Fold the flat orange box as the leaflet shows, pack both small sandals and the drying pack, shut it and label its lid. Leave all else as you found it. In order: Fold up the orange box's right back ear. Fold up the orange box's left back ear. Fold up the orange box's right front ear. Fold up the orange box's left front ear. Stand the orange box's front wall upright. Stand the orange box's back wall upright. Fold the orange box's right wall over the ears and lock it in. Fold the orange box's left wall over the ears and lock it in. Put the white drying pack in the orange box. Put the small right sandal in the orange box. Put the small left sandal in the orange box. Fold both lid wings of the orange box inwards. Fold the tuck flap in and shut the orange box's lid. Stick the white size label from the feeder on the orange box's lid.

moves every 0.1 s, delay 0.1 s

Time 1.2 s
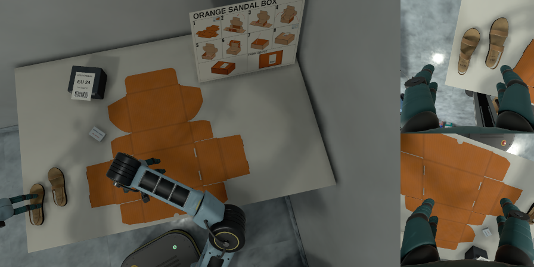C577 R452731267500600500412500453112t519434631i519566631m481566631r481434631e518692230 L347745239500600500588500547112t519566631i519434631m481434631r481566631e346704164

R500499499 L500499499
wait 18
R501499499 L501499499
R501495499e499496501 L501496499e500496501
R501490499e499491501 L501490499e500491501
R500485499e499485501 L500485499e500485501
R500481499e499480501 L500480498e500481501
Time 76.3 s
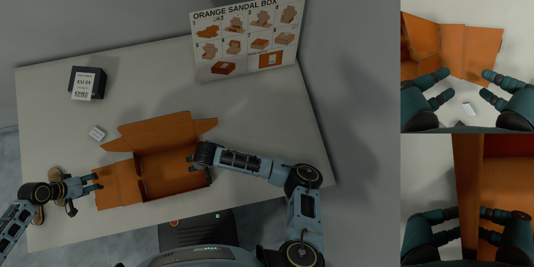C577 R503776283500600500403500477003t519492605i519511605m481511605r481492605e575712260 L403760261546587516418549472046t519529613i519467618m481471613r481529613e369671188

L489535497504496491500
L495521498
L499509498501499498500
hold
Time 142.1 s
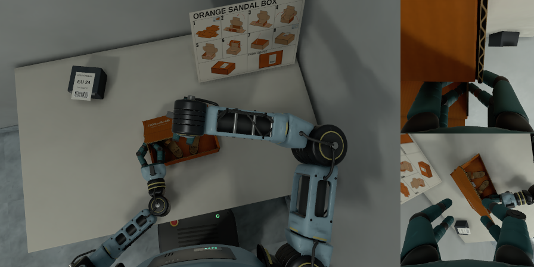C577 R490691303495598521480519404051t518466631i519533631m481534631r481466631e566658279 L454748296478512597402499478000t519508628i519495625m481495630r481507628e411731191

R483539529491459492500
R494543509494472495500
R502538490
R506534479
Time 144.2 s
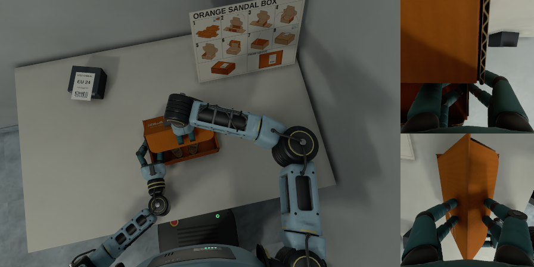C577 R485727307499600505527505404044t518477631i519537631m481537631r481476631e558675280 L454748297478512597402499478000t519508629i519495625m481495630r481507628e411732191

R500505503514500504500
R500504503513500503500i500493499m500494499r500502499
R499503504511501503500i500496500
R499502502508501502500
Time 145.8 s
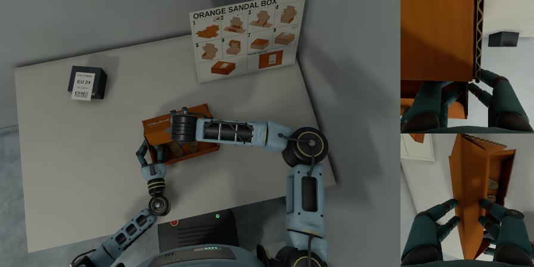C577 R485729309492596528525529408036t518476630i519528630m481529630r481478630e564674279 L454748297478512597402499478000t519509629i519493626m481493631r481509628e411732191

L502499491t500521501i500477504m500476500r500522502
L504498484i500475504m500475500
L506496474i500483504m500482501r500516502
R500502499501500500500 L506495465t500506501i500492502m500491500
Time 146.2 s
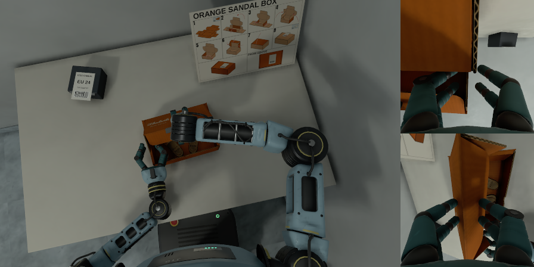C577 R485729309492596528525529408035t518476630i519527630m481528630r481478630e564675279 L455748293478512597402499478038t519528630i519474630m481473631r481526630e411731190

R501505495506500501500 L503493457m500498500
R503509490511500503500 L495491455r500502500
R504514486515500504500 L478488463
R505518484517500505500 L461486475
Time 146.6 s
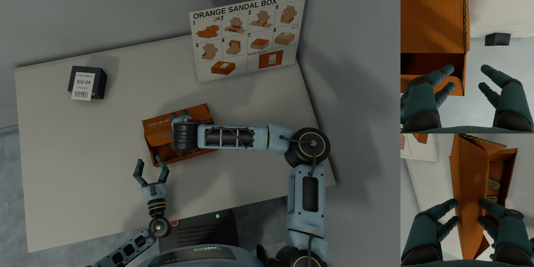C577 R485730307490593536525537410036t518475630i519527630m481528630r481477630e566675279 L455745278479513597402499478046t519531631i519469631m481469631r481530631e407728181

R505521483520500505500 L450485483e451461493
R505522484521500506500 L451486487
R504523485521500506500 L467489492
R504523486519500506500
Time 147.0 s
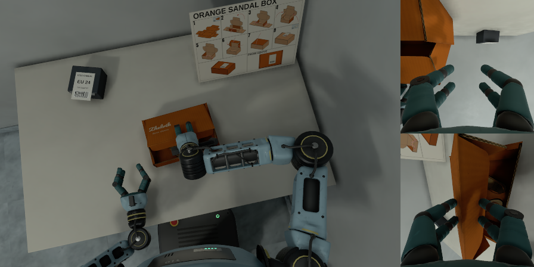C577 R487737302485581556522558422036t518475630i519527630m481528630r481476630e570679278 L439740272479513597402499479046t519531631i519469631m481469631r481531631e391715177

R503522488518500505500
R503519490516500505500
R501513494511501503500 L500500499
hold
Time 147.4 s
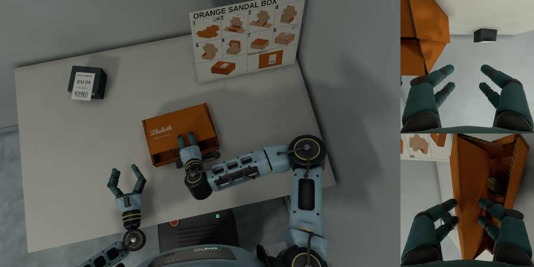C577 R488744298480567572518574436036t518475630i519527630m481528630r481476630e570686276 L437739271478512597402499478046t519531631i519469631m481469631r481531631e388712177

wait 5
L500500500
hold
hold
hold
R500499502493499498500 L492499508498502505500
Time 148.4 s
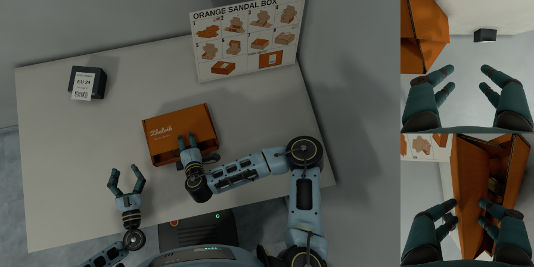C577 R488745298480565574517576438036t518475630i519527630m481528630r481476630e569688276 L437739271478512597402499478046t519531631i519469631m481469631r481531631e388712177

R499498504486498496500t500501500i500499500m500499500r500501500 L484499518495504511500
R500498503480498495500t500499500i500501500m500501500r500499500e503485503 L478499525493505515500
R501499500479499494500t500496500i500503500m500503500r500497500 L476498528493505516500
R502500496478499494500t500493500i500505500m500505500r500494500 L469498532491506520500
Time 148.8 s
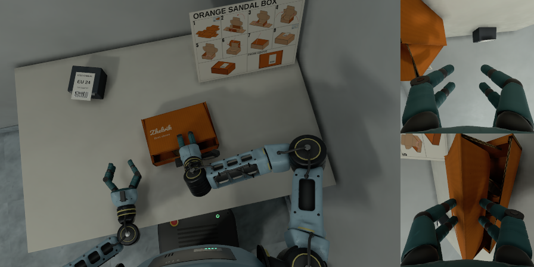C577 R488745298482575564521566428038t518474630i519529630m481529630r481475630e570685276 L432739277481514597402488482046t519531631i519469631m481469631r481531631e384709180

R502501495478500494500t500492500i500506500m500507500r500491500 L461498537490509525500
R502502494478500494500t500492501i500506501m500507501r500491501 L455498539489511529500
R502504493478500493500t500494501i500504501m500504501r500493501 L454497539489512530500
R503505493478500493500t500496501i500500501m500499501 L455497539489513530500
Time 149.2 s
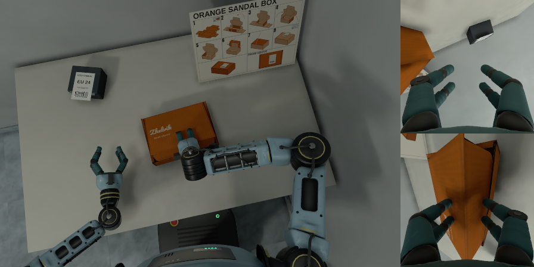C577 R488745296488590542525544414054t518465630i519535630m481536630r481465630e570681277 L419739289486521597409459495046t519531631i519469631m481469631r481531631e376699187

R503505492478500494500t500499500i500498500r500500501 L455497541489513530500
R503506493479500495500t500507499i500490499m500490499r500511499 L454497543490514530500
R502508494480500495500t500509499 L454497543491515530500
R502510495484500495500i500491499m500492499r500512499 L454497543492516529500
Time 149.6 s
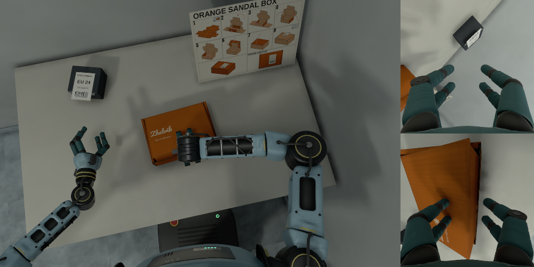C577 R489747294495598520527521406058t518461631i519536631m481536631r481461631e567682278 L405739303491528596427432513046t519531631i519469631m481469631r481531631e372689193

R501511496488500497500t500506500i500493499m500492499r500511499 L455499542493517529500
R502512497t500496501i500507501m500506501r500497501 L460508542494518531500
R502513497r500494501 L469519539495520532500
R502511498r500492501 L482531532495519529500
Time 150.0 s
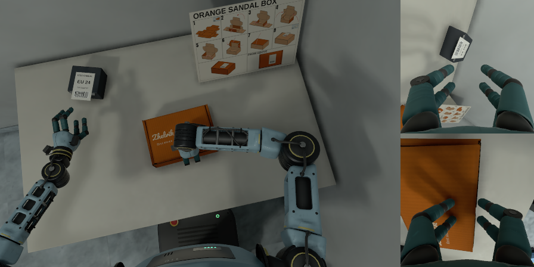C577 R489751292500600500528501404040t518470631i519527630m481527630r481471631e564684278 L386740320500536593466412534046t519531631i519469631m481469631r481531631e372688200

R502508499t500497500i500504500r500492500 L494536522496516524500
Rt500498500 L501529512497510515500
R501502500t500498500r500495500
hold
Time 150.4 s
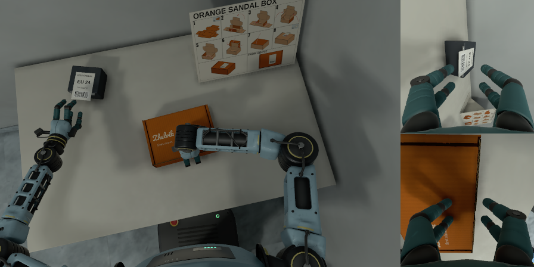C577 R489754292500600500528500404053t518466631i519535631m481534631r481464631e564685277 L381750330507542591501409542046t519531631i519469631m481469631r481531631e375694211

Rr500501500 L502501498500500501500
Rt500498500r500502500 L502500499
Rt500498500r500503500
hold
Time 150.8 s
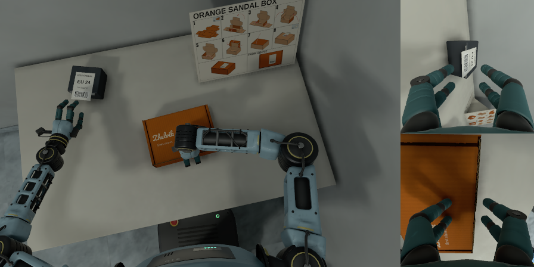C577 R489754292500600500528500404054t518465631i519535631m481535631r481462631e564685277 L382752330507542590503409542046t519531631i519469631m481469631r481531631e375694212

Rr500503500
Rr500503500
Rr500504500
Rt500499501
Rr500504500
hold
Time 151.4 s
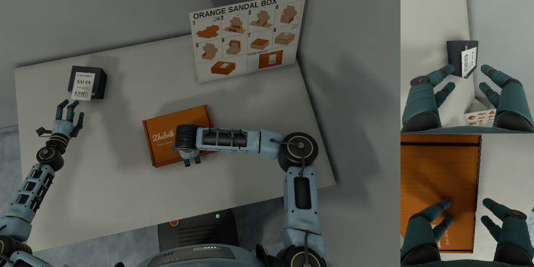C577 R489754292500600500528501404055t518464631i519535631m481535631r481464631e564685277 L382752330507542590503409542046t519531631i519469631m481469631r481531631e375694212

Rr500501500
Rt501500500r500499500
R503491501 L502506506t500495500i500505500m500505500r500495500
R507474505t500501500r500498500e504484503 L503518518
R516466514e513480502 L505524528t500494500i500505500
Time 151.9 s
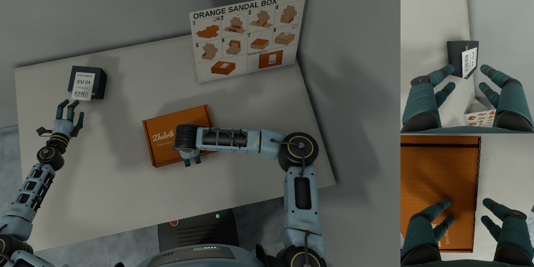C577 R490752292500600500528500404055t519464632i519535631m481535631r481466631e564685278 L382753331507542590503409542042t519529631i519471631m481470631r481530631e376695212

R528472525r500499500 L505521530t500494500i500505500m500505500r500495500
R538482534499501499500 L504513525t500494500i500505500m500505500r500496500
R542488537 L503506518t500494500i500505500r500496500
R542489538500502500500 L502502510t500494500i500505500m500504500r500496500
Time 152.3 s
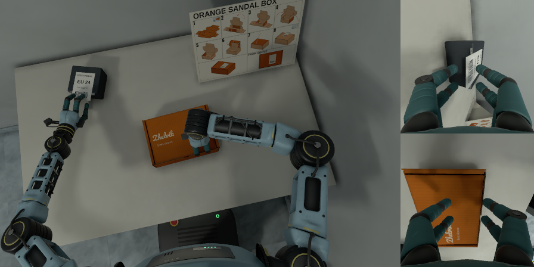C577 R498744300500600500528500404054t519465632i519535631m481535631r481465631e571679277 L383760341507542590503409542031t519523631i519476631m481475631r481525631e383702222

R542490538 L501500504t500494500i500505500m500504500r500496500
R540491536 Lt500494500i500505500m500504500r500496500
R536492533 Lt500494500i500505500m500504500r500496500
R527494524501501499500 L501499499t500494500i500505500m500504500r500496500
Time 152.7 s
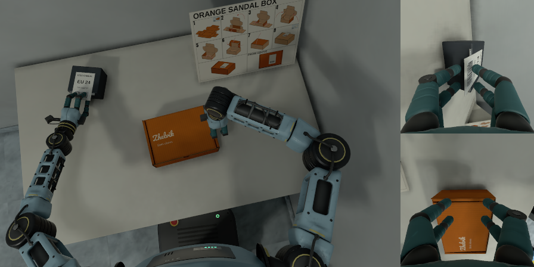C577 R514740315499600499526500403054t519465632i519535631m481535631r481465631e579677275 L383761344507542590503409542016t519515631i519482631m481480631r481520631e385703225

R515496513 Lt500494500i500505500m500504501r500496501
Lt500494500i500505500m500504501r500496501
Lt499494500i500505500m500505500r500495500
R501500499500500500500 Li500505500m500506500r500494500
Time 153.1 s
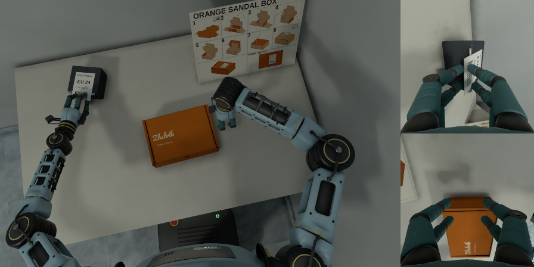C577 R519739320500600500525500403054t519465632i519535631m481535631r481465631e581676275 L383761344507542590504409542004t519508632i519488631m481485632r481516632e385703225

Lt500499500i500505500m500506500r500494500
Lt500500499i500505500m500506500r500494500
Li500506500m500506500r500494500
L501496500m500506500r500494500
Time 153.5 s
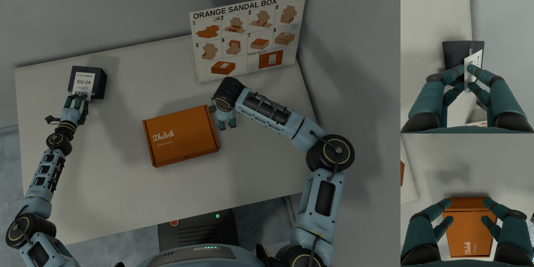C577 R519739320500600500525500403054t519465632i519535631m481535631r481465631e580676275 L383761344507542590504409542000t519507632i519491632m481490631r481510631e385703225

L501490502t500492497i500507497m500507497r500494497
L501484504t500487495i500513493m500513493r500487493
L501481506t500484492i500518489m500517489r500482489
L501479506t500486493
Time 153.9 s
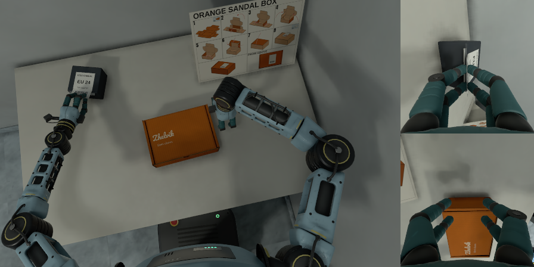C577 R519739320500600500525500403054t519465632i519535631m481535631r481465631e580676275 L383757345507542590504409542000t519505631i519494631m481494631r481506631e384701226

L502477506m500516491
L502476506t500488494i500518490r500484491
L502475505
L501472503
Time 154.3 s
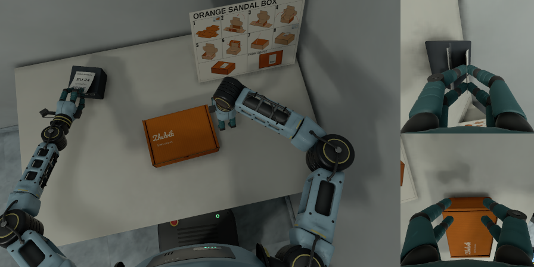C577 R519739320500600500525500403054t519465632i519535631m481535631r481465631e580676275 L384750347507542590504409542000t519505631i519494631m481494630r481506630e381694228

L501467501
L500471499
L500482498
hold
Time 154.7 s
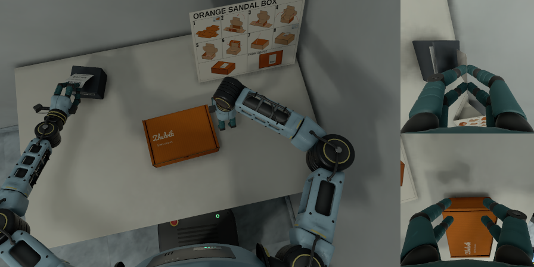C577 R519739320500600500525500403054t519465632i519535631m481535631r481465631e581676275 L384740348507542590504409542000t519505631i519494631m481494630r481506630e378684228

hold
R500499499
hold
Rt500512500i500488500m500488500r500512500 L508492497500499500500
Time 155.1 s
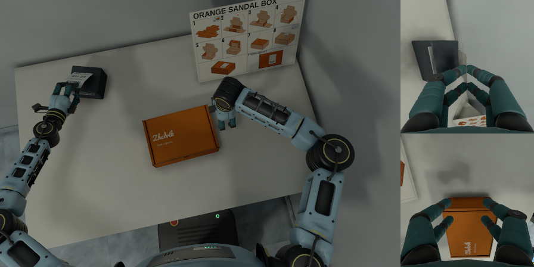C577 R519739320500600500525500403054t519465632i519535631m481535631r481465631e580676275 L384739348507542590503409542000t519505631i519494631m481494630r481506630e378682228

L520480491500497500500
Rt500513499i500488500m500488500r500512500 L536476484500496500500
Rt500513500i500488500m500487500r500512500 L550485476499495500500
Rt500503499i500497499m500496499r500503499 L559495473499495500500
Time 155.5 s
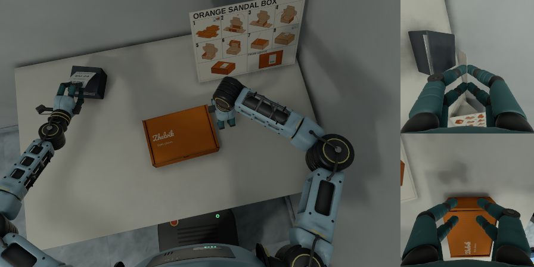C577 R519739320500600500525500403033t519476632i519525631m481525631r481475631e580676275 L389734345504542591502409542000t519505631i519494631m481494630r481506630e376676227

Rt500507498i500490497m500490497r500510497 L563500472499494500500
Rt500502500i500497500m500498500r500503500 L564501472499494500500
Rt500507499i500492498m500492498r500508498 L564501471499495500500
Rt500502501i500499501m500499501r500501501 L564501471499495500500
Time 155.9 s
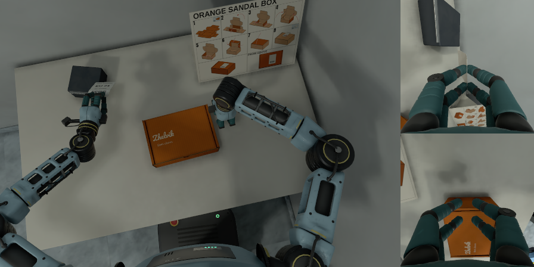C577 R519739320500600500525500403016t519484631i519516630m481516630r481484630e580676275 L413733335497543590499410543000t519505631i519494631m481494630r481506630e376675228

Rt500503499i500496499m500496499r500504499 L564501471500495500500
Rt500507498i500490497m500490497r500510497 L564501471500495500500e522509531
Rt500501500i500499500m500499500r500501500 L564500472500495500500
Rt500497501i500502502m500503502r500497502 L564500472500494500500
